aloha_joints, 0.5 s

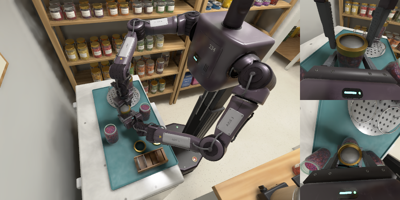R joints 81 23 -101 81 -74 -6 29, 504 -93 979, 0 0 -100, -88 -48 0, 73. L joints 36 25 -76 73 -12 16 -144, 505 -94 925, 29 -90 -34, -95 -31 0, 75. Torso joints 889. Base. Camera 599 457 1729, -27 -58 -77, -93 35 7
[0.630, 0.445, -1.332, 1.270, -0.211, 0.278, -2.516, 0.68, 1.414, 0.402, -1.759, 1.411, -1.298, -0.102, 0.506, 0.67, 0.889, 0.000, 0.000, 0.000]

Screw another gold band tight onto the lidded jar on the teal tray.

[0.631, 0.444, -1.332, 1.270, -0.214, 0.278, -2.513, 0.59, 1.404, 0.399, -1.754, 1.397, -1.295, -0.111, 1.629, 0.59, 0.889, 0.000, 0.000, 0.000]
